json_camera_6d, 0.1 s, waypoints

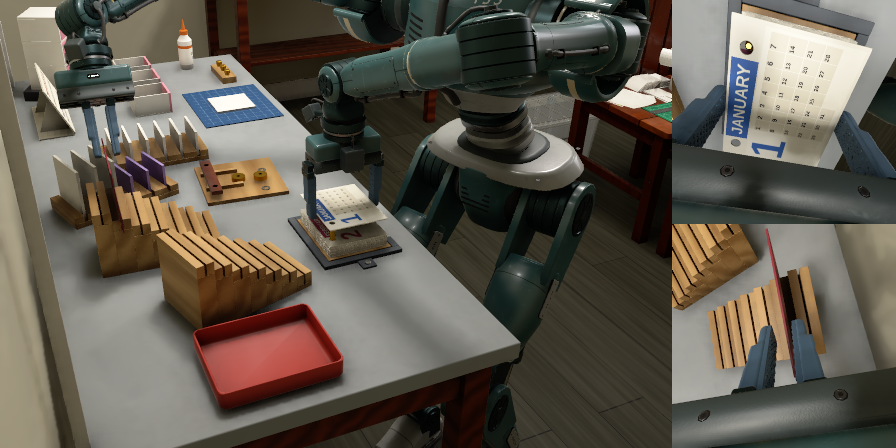R -349 -115 1165, 19 98 -4, -94 17 -30, 16. L 11 -33 1247, 0 86 50, 92 -20 34, 99. Base. Camera 1464, 0 -86 -51
{"right": {"position": [-0.349, -0.115, 1.165], "rotation": [0.286, -0.094, -0.954, -0.938, 0.174, -0.298], "gripper": 0.016}, "left": {"position": [0.011, -0.033, 1.247], "rotation": [-0.396, -0.463, 0.793, 0.918, -0.200, 0.342], "gripper": 0.099}, "base": [0.000, 0.000, 0.000]}

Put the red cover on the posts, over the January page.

{"right": {"position": [-0.348, -0.112, 1.166], "rotation": [0.285, -0.095, -0.954, -0.939, 0.174, -0.298], "gripper": 0.000}, "left": {"position": [0.011, -0.018, 1.256], "rotation": [-0.395, -0.463, 0.793, 0.918, -0.198, 0.342], "gripper": 0.093}, "base": [0.000, 0.000, 0.000]}
